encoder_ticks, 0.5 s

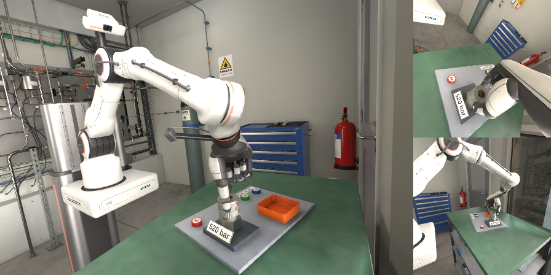R joints 4 40 77 0 102 -162, 627 63 114, 2 0 -100, -44 90 0, 32, tips 21 30 176, 21 102 178, 9 65 89, -14 61 80, -31 59 72. Torso joints 540. Base. Camera 915 -379 364, -60 79 -14, 80 59 -10
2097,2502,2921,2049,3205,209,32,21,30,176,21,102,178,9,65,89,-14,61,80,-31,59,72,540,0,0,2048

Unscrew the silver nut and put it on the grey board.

2114,2453,3004,2157,3074,363,35,21,28,177,21,103,178,9,65,89,-14,61,79,-30,59,73,540,0,0,2048
